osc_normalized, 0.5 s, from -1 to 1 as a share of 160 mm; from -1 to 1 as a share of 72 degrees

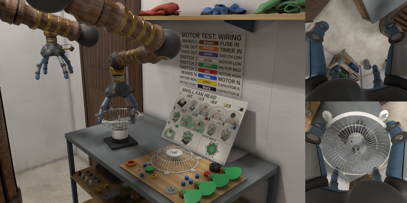R 611 86 155, 0 0 -100, 15 99 0, 195, tips 0 -114 176, 114 -1 176, 0 113 177, -113 -1 176. L 561 562 324, 0 0 -100, 0 -100 0, 195, tips 0 110 179, 110 0 179, 0 -110 179, -110 0 179. Base. Camera -330 -930 634, 73 62 -28, 64 -77 -1

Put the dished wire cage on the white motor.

[-0.002, 0.002, -0.023, -0.001, 0.001, 0.007, -0.97, 0.000, 0.011, 0.001, 0.000, 0.000, 0.000, -0.004, 0.007, -0.005, 0.000, 0.000, 0.000, 0.000, 0.000, 0.000, 0.000, 0.000, 0.000, -1.00, 0.000, 0.000, 0.000, 0.000, 0.000, 0.000, 0.000, 0.000, 0.000, 0.000, 0.000, 0.000, 0.000, 0.000, 0.000]
